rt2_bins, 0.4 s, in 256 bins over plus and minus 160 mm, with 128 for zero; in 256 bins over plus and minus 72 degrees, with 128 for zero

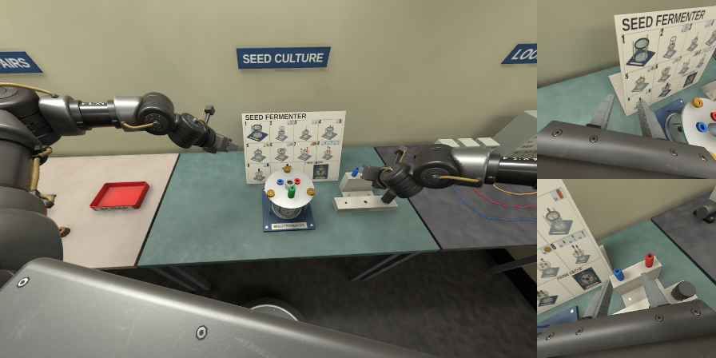R 651 -269 188, 76 0 -65, 0 -100 0, 50. L 631 270 246, 66 -25 -71, -35 -94 0, 43. Base. Camera 126 15 686, 63 13 -76, 20 -98 0

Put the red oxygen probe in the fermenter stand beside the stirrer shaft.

0 158 92 108 128 128 120 138 128 128 128 128 128 128 156 128 128 128
